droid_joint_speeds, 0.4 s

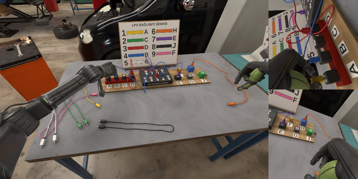R joints 103 81 -93 106 79 -64 41, 494 -396 1037, 3 17 -98, 98 -17 0, 12, tips 15 28 124, 15 66 125, 6 44 74, -10 40 66, -21 39 60. L joints 57 35 -59 82 29 -43 -26, 690 205 910, 67 40 -63, -52 86 -1, 2, tips 15 -35 124, 16 -57 126, 7 -45 63, -10 -43 56, -22 -42 51. Torso joints 405. Base. Head 4 45. Camera 103 4 1376, 70 5 -71, 7 -100 0

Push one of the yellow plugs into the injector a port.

[0.00, 0.00, 0.00, 0.00, 0.00, 0.00, 0.00, 0.88, 0.000, 0.000, 0.000, 0.000, 0.000, 0.000, 0.000, 0.000, 0.000, 0.000, 0.000, 0.000, 0.000, 0.000, 0.000, -0.02, 0.01, 0.00, -0.01, -0.01, 0.03, 0.00, 1.00, 0.001, -0.003, -0.003, 0.002, 0.003, -0.003, 0.000, 0.000, 0.000, 0.000, 0.000, 0.000, 0.000, 0.000, 0.000, 0.000, 0.000, 0.000, 0.000, 0.00, 0.00]
